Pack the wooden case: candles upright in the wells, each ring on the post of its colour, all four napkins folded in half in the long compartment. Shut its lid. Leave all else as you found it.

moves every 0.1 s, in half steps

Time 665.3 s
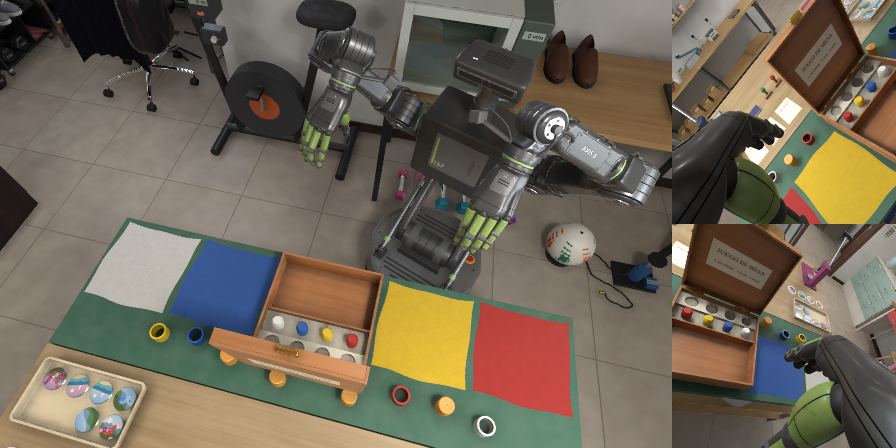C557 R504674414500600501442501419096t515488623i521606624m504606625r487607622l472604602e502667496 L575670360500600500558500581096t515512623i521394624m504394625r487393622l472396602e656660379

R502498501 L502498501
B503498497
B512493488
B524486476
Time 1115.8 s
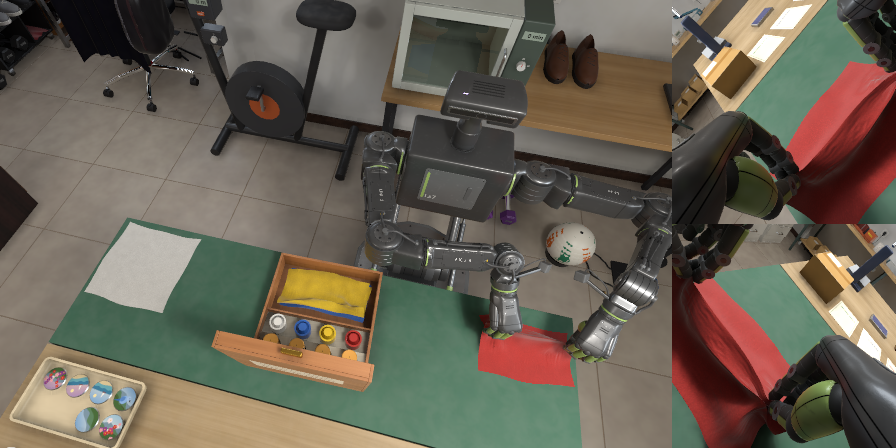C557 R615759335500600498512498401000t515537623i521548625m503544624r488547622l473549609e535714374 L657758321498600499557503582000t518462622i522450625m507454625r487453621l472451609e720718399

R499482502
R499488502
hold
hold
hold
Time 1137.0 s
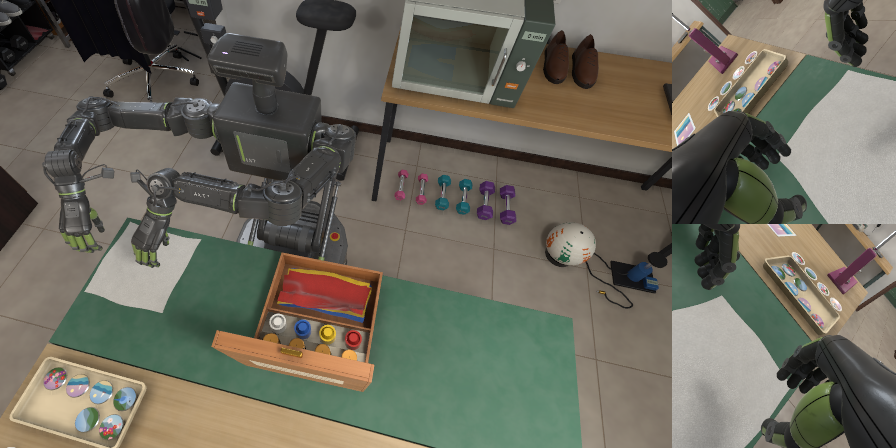C557 R341746395500600501510500400046t515517624i521578625m504577626r488577621l473579610e324717489 L384745385500600500557500582046t515484624i521422625m504423625r487422622l473420609e475697392

R502558515 L494558510500506500500
R504558512499504502500 L496558507499504502500
R503558507 L500558504
R502558504 L502558501500502500500e494546494
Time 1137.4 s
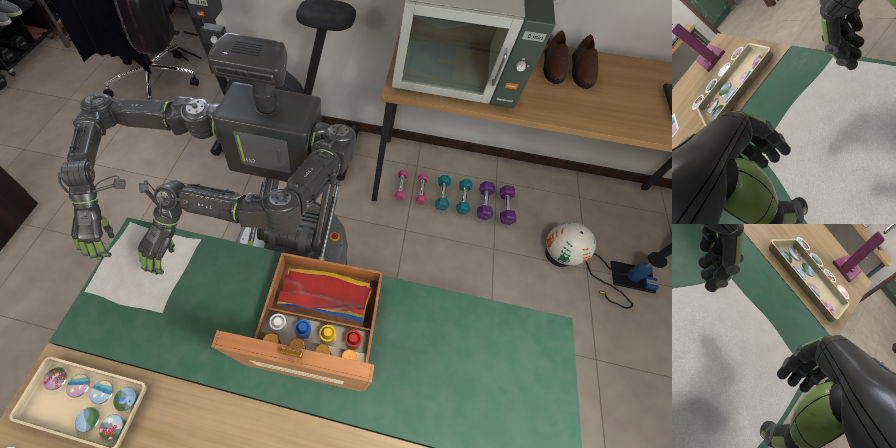C557 R342759397500600500507500400048t515515624i521578625m504578626r487578621l472581609e324719494 L382758386499600500560500580049t515485624i521421625m504422625r487421622l473419609e474704390

R502548501 L502548501e496546495
R502534501 L502534501
R502516501 L502516501
hold
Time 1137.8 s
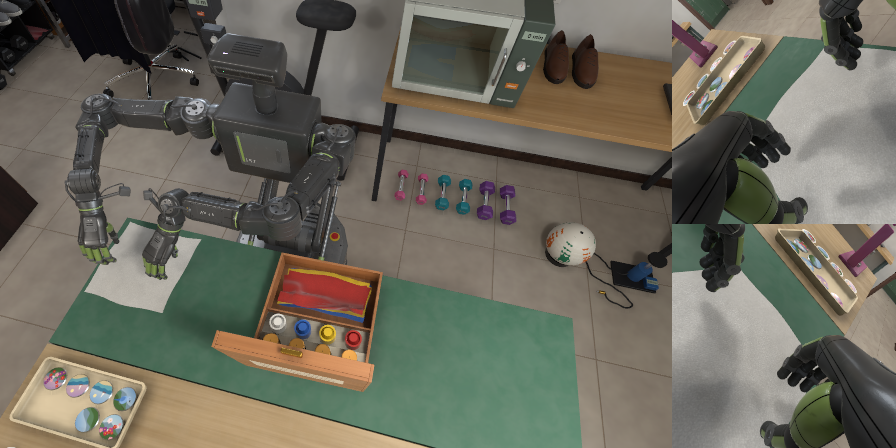C557 R342766397500600500507500400048t515515624i521578625m504578626r487578621l472581609e324720495 L382765386500600500560500580049t515485624i521421625m504422625r487421622l473419609e474711389

hold
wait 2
R502506501 L502508501
R502516501 L502516501e498526499
R502520501 L502520501e498530499
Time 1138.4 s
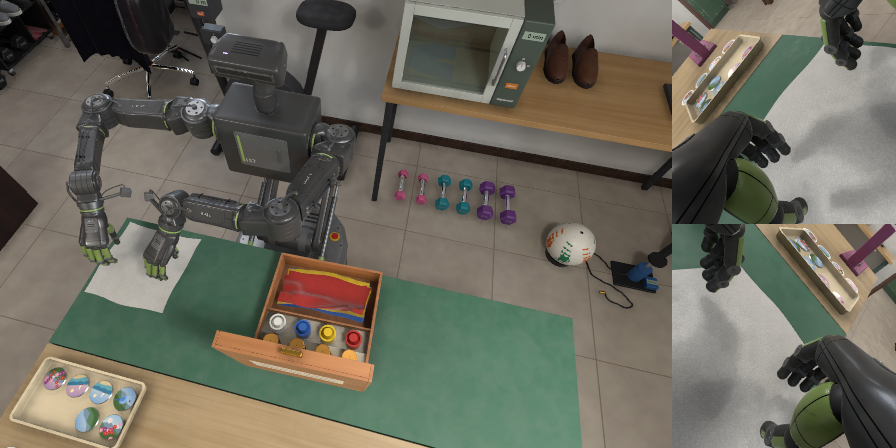C557 R342768397500600500508500400048t515515624i521578625m504578626r487578621l472581609e325720495 L382767386500600500560500580049t515485624i521421625m504422625r487421622l473419609e473714389

R502520501 L503518499e498528499
R502518501 L502516501
R502514501 L502514501
R502508501
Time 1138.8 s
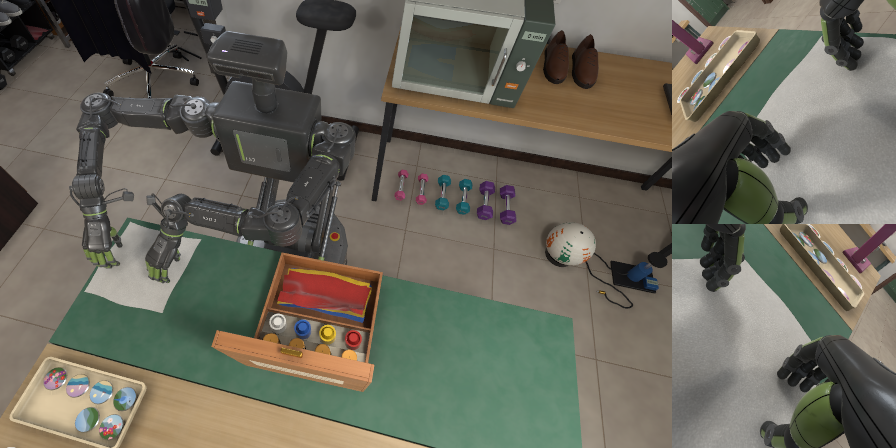C557 R342772397500600500508500400048t515515624i521578625m504578626r487578621l472581609e325719495 L382771386500600500560500580049t515485624i521421625m504422625r487421622l473419609e473718389

hold
hold
hold
R502500501 L502500501
Rm500500499 L502502501
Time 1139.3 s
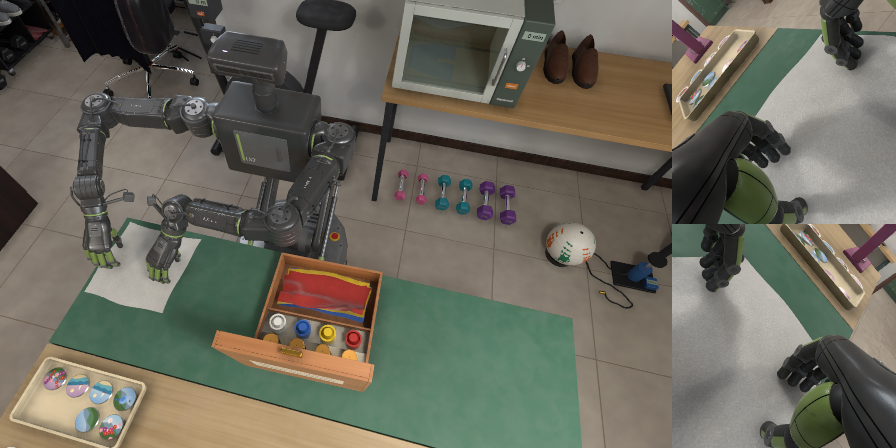C557 R342773397500600500507500400048t515515624i521578625m504578625r487578621l472581609e325719495 L382771386500600500560500580049t515485624i521421625m504422625r487421622l473419609e473718389

L502502501
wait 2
Rm500500501
hold
L502500501
hold
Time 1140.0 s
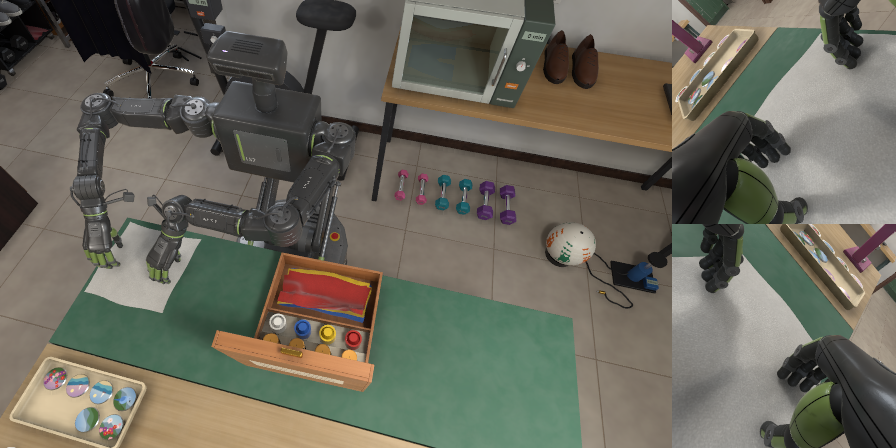C557 R342773397500600500507500400048t515515624i521579625m504578625r487578621l472581609e324719495 L382772386500600500560500580049t515485624i521421625m504422625r487421622l473419609e473719389

L502500501
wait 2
Rt500505500i500495500m500495500r500495500l500494500 Lt500495500i500505500m500504500r500505500l500505500
hold
Ri500495500m500495500r500495500l500494500 Lt500495500i500505500m500504500r500505500l500505500
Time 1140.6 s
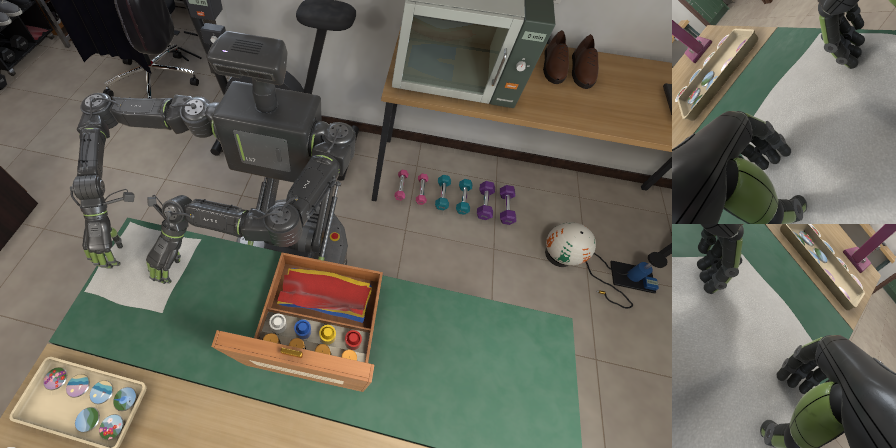C557 R342773397499600500507500400044t515516624i521575625m504576626r487575621l472576609e324719495 L382772386500600500560500580043t515482624i521424625m504425625r487425622l473423609e473719389

Rt500505500i500495500m500494500r500495500l500494500 L503500502t500496500i500505500m500504500r500505500l500505500
Ri500495500r500495500l500494500 Li500505500m500504501r500505500l500505500
Rt500505500i500495500m500494500r500496500l500495500 Lt500497501i500506500m500504501r500505500l500505500
Rt500505500i500495500m500494499r500496500l500495500 Lt500497500m500505500r500505500l500505500
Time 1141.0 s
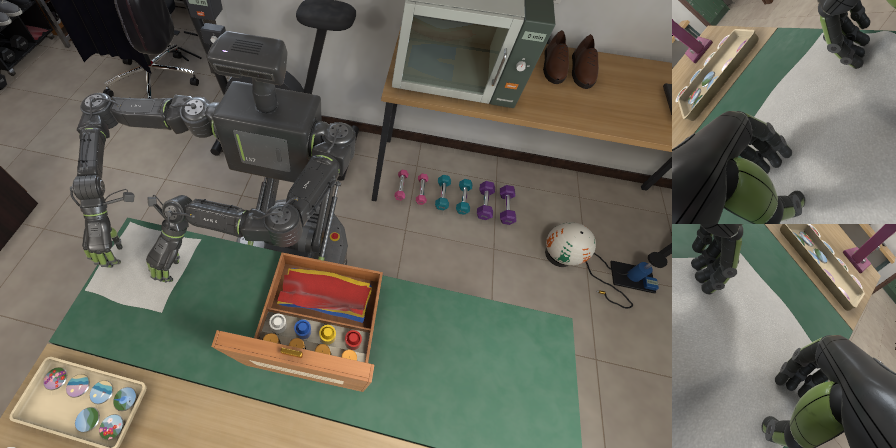C557 R342773397499600500508500400036t515520624i521569625m504572626r488569621l472569609e324719495 L382772386499600500560501580036t515478624i521426626m504429626r487431622l472429609e473719389

Rt500505500i500495500m500493499r500496500l500495500 Lt500496500i500507499m500506499r500505500l500505500
Rt500505500i500495500r500496500l500495500 Lt500495500i500503500m500506500r500505500l500505500
Rt500505500i500494500m500495500r500496500l500495500 Lm500505500r500505500l500505500
Rt500506500i500494500m500495500r500496500l500495500 Lt500496500m500504500r500505500l500505500
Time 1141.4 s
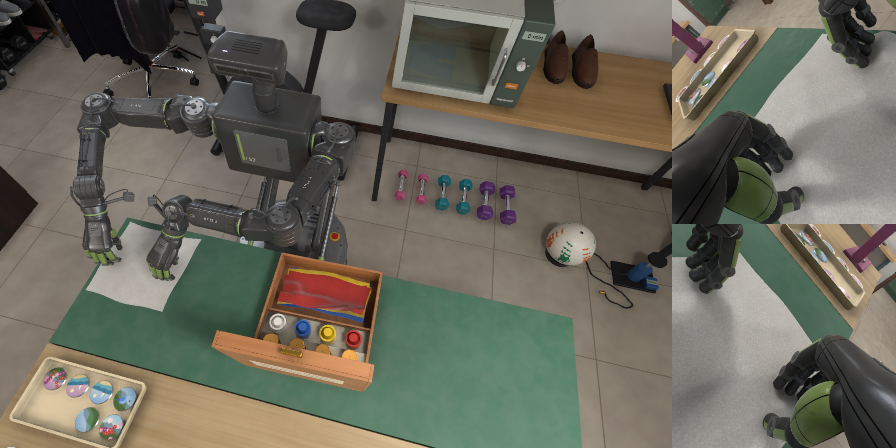C557 R342772397500600500507500400026t515523625i521563626m504565625r488564621l472563609e325719495 L382772386499600500560501580026t515473625i521428626m504436625r487437622l472435609e473719389

Rt500507499i500494499m500495500r500496500l500495500 Lt500495500i500501499m500505500r500505500l500505500
Rt500505499i500493499m500495500r500495500l501495500 Lt500495500m500505500r500505500l500505500
Rt500503499i500494500m500495500r500495500l501495500 Lt500495500m500505500r500505500l500505500
Rm500495500r500495500l500495500 Lt500494500m500505500r500505500l500505500
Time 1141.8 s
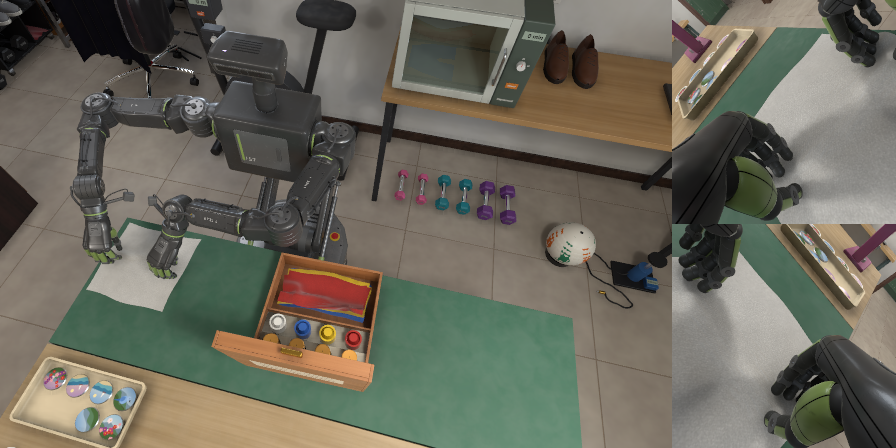C557 R342773397500600500507500400017t515526624i521556625m504559625r488558621l473557609e325719495 L382772387500600500560500580019t515470625i521429625m504442625r487443622l472442609e473719389

Ri500495500m500495500r500495500l500495500 Lt500493499i500499500m500505500r500505500l500505500
Ri500494499m500495500r500495500l500495500 Lt500497499m500505500r500506500l500505500
Ri500494499m500495500r500495500l500495500 Lm500505500r500506500l501506500
Ri500494499m500495500r500495500 Lm500505500r500505500
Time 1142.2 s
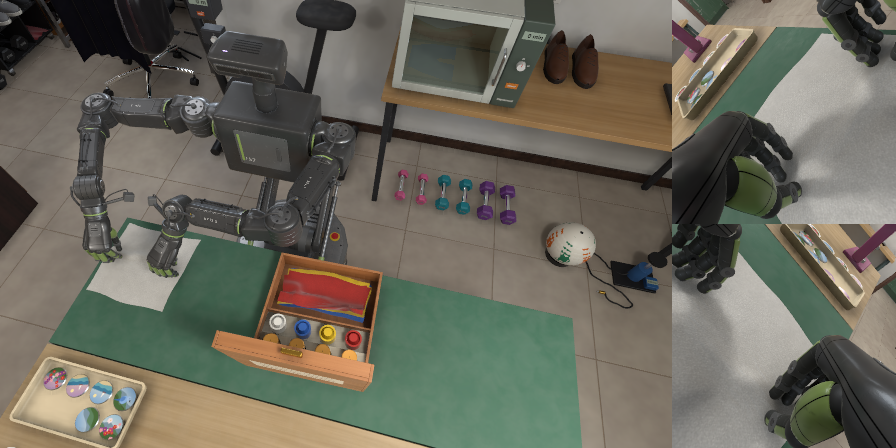C557 R342773397500600500507500400010t515527624i521551626m504553625r487552622l472550609e325719495 L382772387500600500560500580015t515469625i521428625m504448625r487450622l472448609e473719389

Rm500495500r500495500 Lm500505500
Rt500503500i500499499m500496499r500496500 L501500498t501486496i500506499m501503498r500492500l500492500
Rt501516497i499495498m500495498 Lt503474490i499512497m501505496
Rt502528491i499490495m501493496 Lt504468485i499517495m501507495r500493500l500493500
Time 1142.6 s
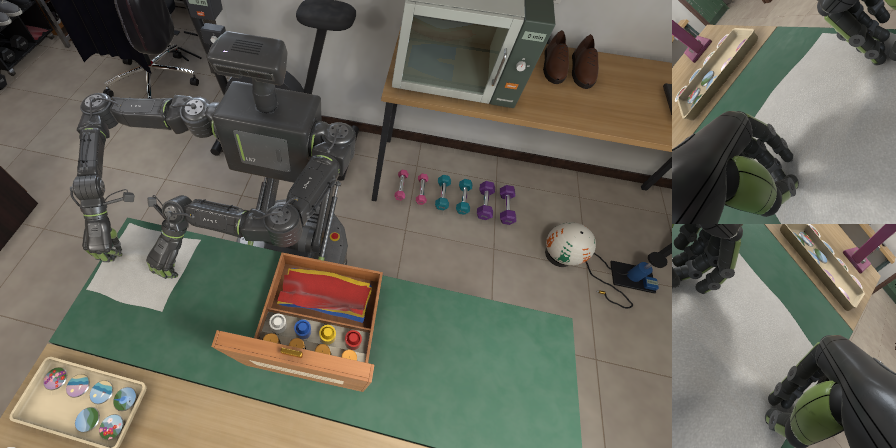C557 R342773397499600500508500400001t515531624i521544623m504549625r487547622l472549609e325719495 L382772386500600500560500580000t516457621i521434624m504453624r487446622l473444609e473719389

Rt504534485i498486492m501491495 Lt499505503i500500501m500501501r500506500l500503500
Rt504530486i499485492 Lt497512507i501497503r500506500l500505500
Rt506528487 Lt498511507i501499502r500506499l500506500
Rm501495498 Lt498503503i500501501r500503499l500505500
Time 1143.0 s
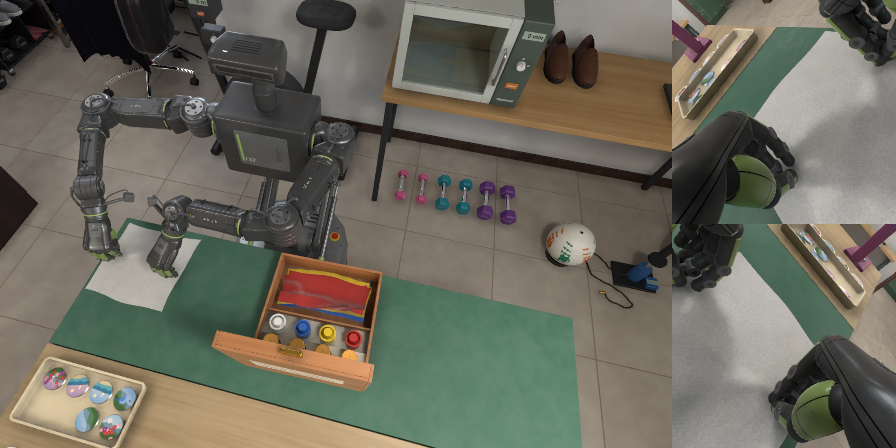C557 R342773397500600500507500400000t514540622i521545624m504544623r487547622l472549609e325719495 L382772386500600500560500580000t517456623i521437625m505455624r487451622l472447610e474719389

Rt505527487m501494497 Lt498499501i500503500
Rm501493497 Lt498498501i500504501
Lt498498500i500504500
R502496501 L502496501i500506500
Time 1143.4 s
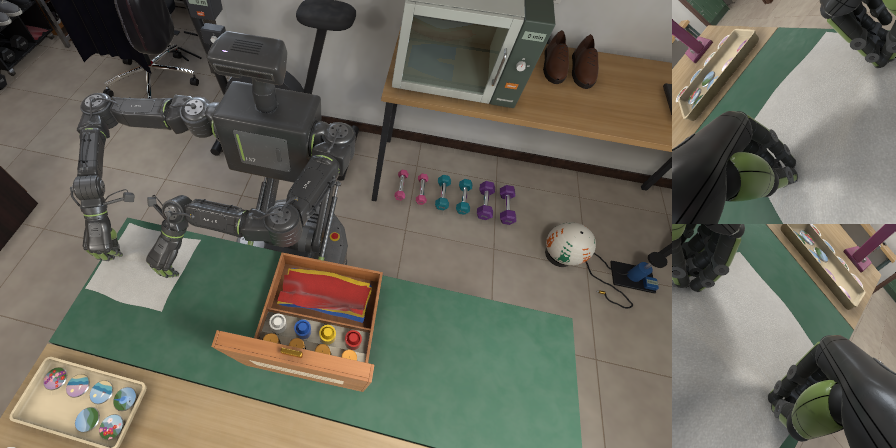C557 R342773397500600500507500400000t514541622i521546624m503544623r487547622l472549609e325719495 L382772386499600500560500580000t517453625i521439626m504453625r487453621l472451610e473719389

R502490501t505527487 L503492502i500508499
R502484501 L503486502
R503484502i497483491 L502484501i500508499
R503488502 L502486501i500508499
